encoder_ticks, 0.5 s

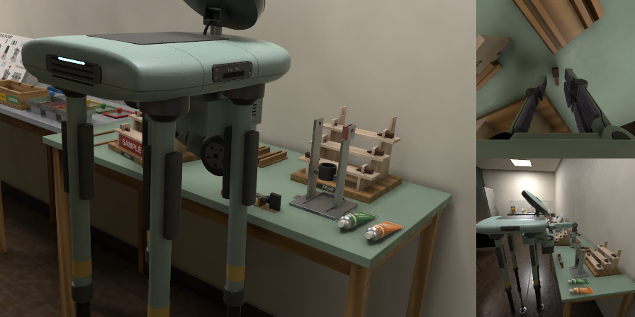R joints -95 107 81 105 73 92 26, 597 307 81, 3 2 -100, -62 -79 -3, 32. Torso joints 617. Base. Camera -803 -829 594, 75 58 -31, 63 -78 6
969,3260,2975,3246,2881,3097,2342,32,617,0,0,2048

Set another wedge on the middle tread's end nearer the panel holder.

975,3260,2998,3231,2873,3097,2270,32,617,0,0,2048
